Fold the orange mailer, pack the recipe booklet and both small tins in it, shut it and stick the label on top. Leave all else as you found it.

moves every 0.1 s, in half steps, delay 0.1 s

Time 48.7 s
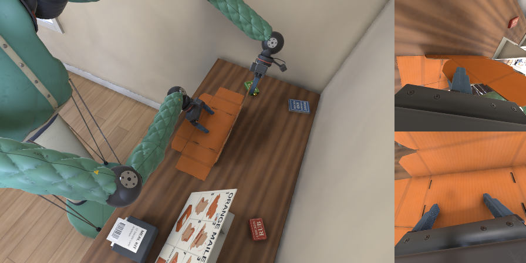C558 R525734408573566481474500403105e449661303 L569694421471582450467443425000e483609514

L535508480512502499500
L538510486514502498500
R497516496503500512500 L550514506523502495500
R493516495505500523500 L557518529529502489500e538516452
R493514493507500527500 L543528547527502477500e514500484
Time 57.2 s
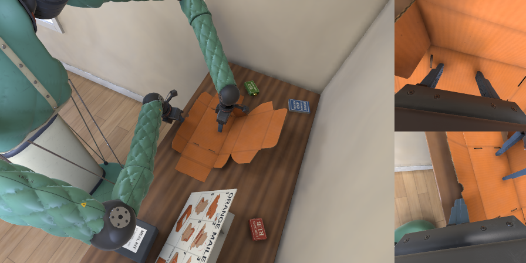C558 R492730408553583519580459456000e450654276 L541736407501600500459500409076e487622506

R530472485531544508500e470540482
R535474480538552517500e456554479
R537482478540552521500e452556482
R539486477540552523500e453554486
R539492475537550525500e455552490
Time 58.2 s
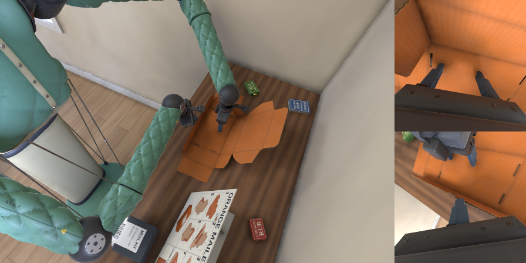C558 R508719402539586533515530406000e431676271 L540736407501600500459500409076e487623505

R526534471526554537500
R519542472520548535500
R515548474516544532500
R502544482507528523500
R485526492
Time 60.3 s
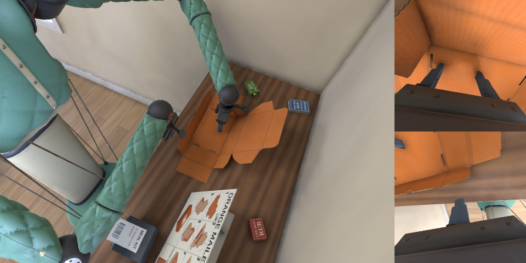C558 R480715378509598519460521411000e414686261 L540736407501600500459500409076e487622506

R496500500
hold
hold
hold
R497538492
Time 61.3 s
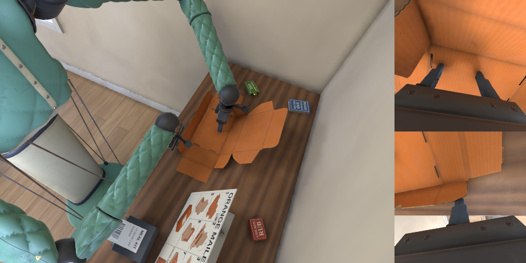C558 R487724372508598519460520410000e412687258 L540736407501600500459500409076e487622506

R569490498e541480525
R571498517e546482540
R562510534e544488554
R549518546e539492561
R533524558e532498566
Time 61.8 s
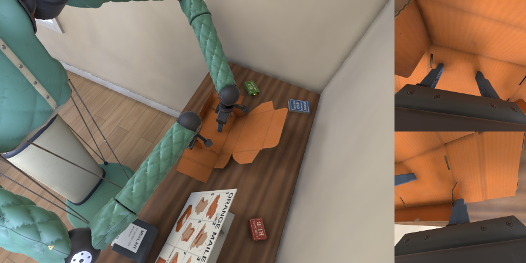C558 R506725375508598519460520410000e422682265 L540736407500600500459500409076e487622506

R517528562e524502565
R499526554
R491522541
R489512523
R495496505
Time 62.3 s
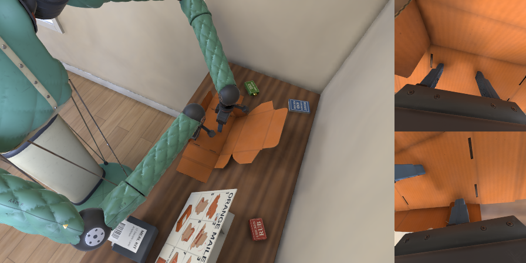C558 R508732389508598519460520410000e427683278 L540736407501600500459500409076e487622506

R500456498
R505420493
R506416470500500498500e523472477
R503430444498500496500e513474455
R500454417497500494500e496480435
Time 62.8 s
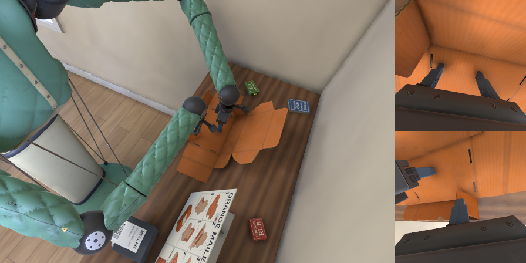C558 R509717385510598518461521410000e429679276 L540736407501600500459500409076e487622506

R500476403495500491500
R507488394495500489500
R519496395495500489500
R538506404495500489500
R555514414493500489500e501476460
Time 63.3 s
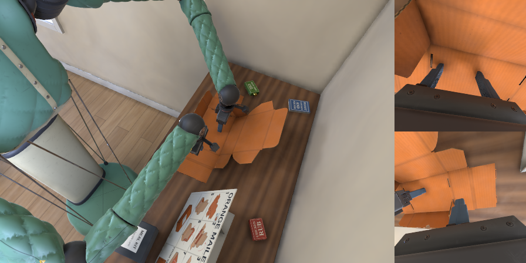C558 R513713359519597514463521410000e424676255 L540736407501600500459500409076e487622506

R567522428493500489500e511476477
R576530435495500489500e515480492
R580532441495500489500
R573528444495500489500
R543516465
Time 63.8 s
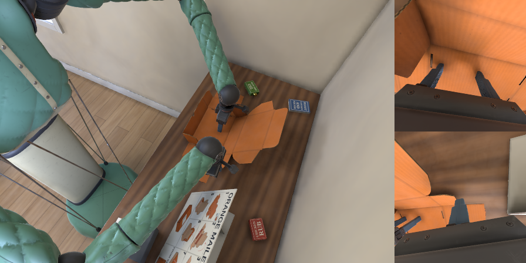C558 R533721340528596509465519409000e425670248 L540736407500600500459500409076e487622506

hold
R498496500
hold
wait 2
R498498502
R500498502
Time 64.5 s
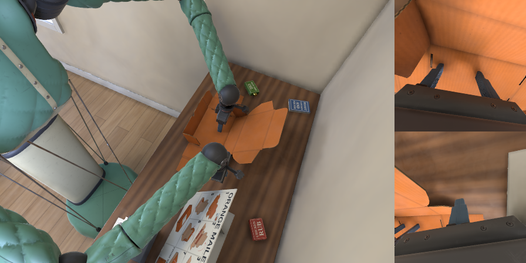C558 R537722337529595509465519408000e425670248 L540736407501600500459500409076e487622506

hold
hold
hold
R517518508513500494500
R536534518526500489500
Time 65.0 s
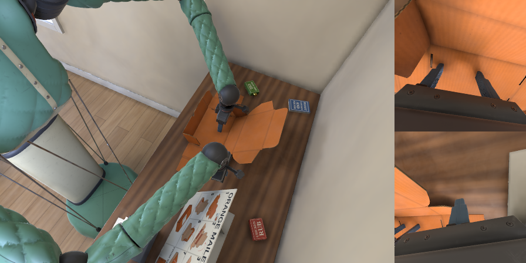C558 R538722338530595510465521409000e426670249 L540736407501600500459500409076e487622506

R526528535530500487500e485530524
R508508547532500486500
R477488542523498493500
R454472531512498501500
R451468536507498507500
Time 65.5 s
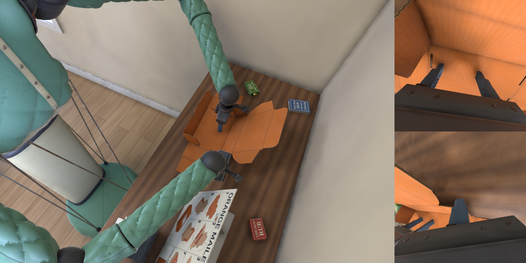C558 R539726347537587532468545416000e419678252 L540736407500600500459500409076e487622506

R458476551507496509500
R472486565507496509500e520502533
R481496572507496509500
R492506569507496509500
R502514569507496511500
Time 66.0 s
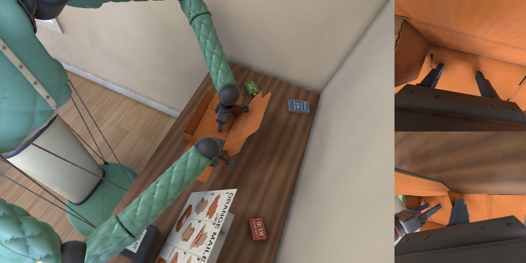C558 R532722362530587539467547418000e420680256 L540736407501600500459500409076e487622506

R511524560507498511500
R518532551509498509500
R520536537509496509500
R519530524507496507500 L494514501
R511518511
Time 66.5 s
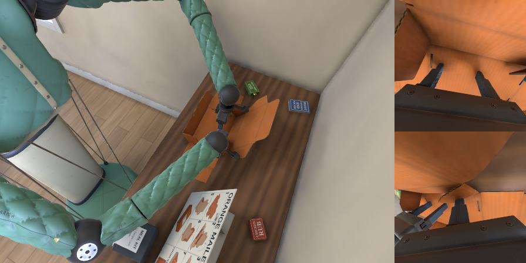C558 R536730376520587546465550421000e425681271 L540736407501600500459500409076e487622506

R500496502
R494456499e517484496
R492420499498498500510e524472487
R490418497496488500509e530466485
R489440495492474497518
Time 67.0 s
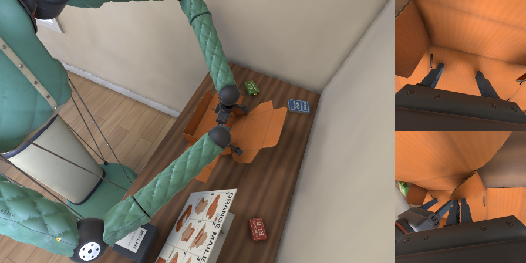C558 R536721377518587546466549420010e428679271 L540736407500600500459500409076e487622506

R491462491487458494500
R491482489483444492532
R490490487481438492500
R490492485479436491517
R490494483479438491500
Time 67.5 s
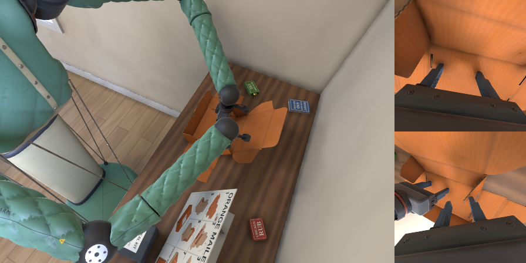C558 R534714374504592538510537408051e437668267 L540736407500600500459500409076e487622506

R490494483479438491517
R488494484479438493500e543446511
R488492484481438494516
R490492485481438492500
R490494485479438491517
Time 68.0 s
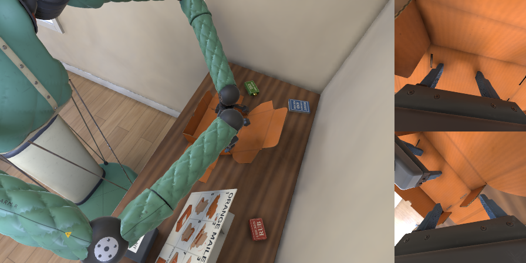C558 R532713370495598519564518425091e447654267 L540736407500600500459500409076e487622506

R490494485479438491500
R490494485481442492500
R493494491488464497500
R497496496496488500500
hold
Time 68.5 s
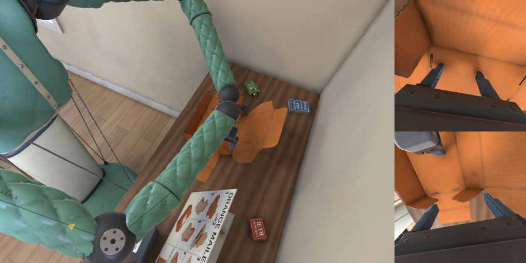C558 R530713367496600501591504460108e453644267 L540736407500600500459500409076e487622506

R498498500
R496500502502502502500 L494514501500502500500
R493512505506500513500 L494514501497500494500
R487522506511500524500e502516532 L494514501495500487500
R478514511 L494514503494500485500
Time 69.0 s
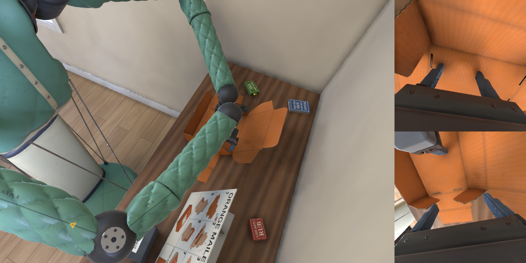C558 R529715367490599505591511460108e453646268 L540736407504600498459500409076e486622507

R470502513502500502500 L494512503494500485500
R462496516498500496500 L494514503494500485500
R454498517498500496500 L494514501494500485500
R449502520 L494514501494500485500
R451506520502500504500 L494514503494498485500
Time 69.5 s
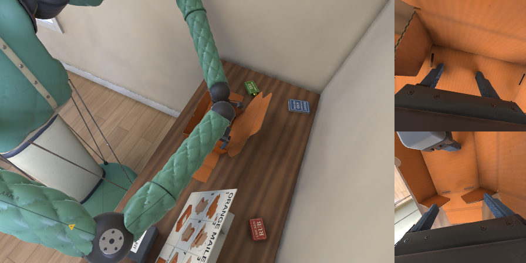C558 R520716371488599506591513460108e451648268 L540736407519598492459500409076e483620511

R462506518503500508500 L494514503
R470506513505500511500
R481504506505500509500
hold
hold
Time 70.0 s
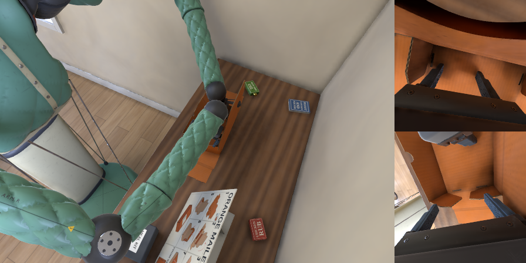C558 R513717375483598508590518460108e449652268 L540735407524596489459500409077e481619512

R487506505500500500500 L494514501500500500500
R481508506497500496500
R485510504497500494500
R496508502497500494484
R502506496498500496500
